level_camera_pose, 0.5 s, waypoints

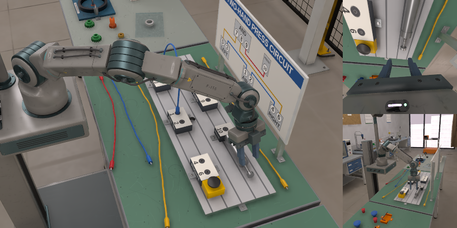R 246 1005 786, 16 95 -26, 84 0 54, 45. Camera 1928, 0 72 70, 100 0 0
R562751447516595474584500554045

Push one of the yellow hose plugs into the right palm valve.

R587768446554575462558500582045
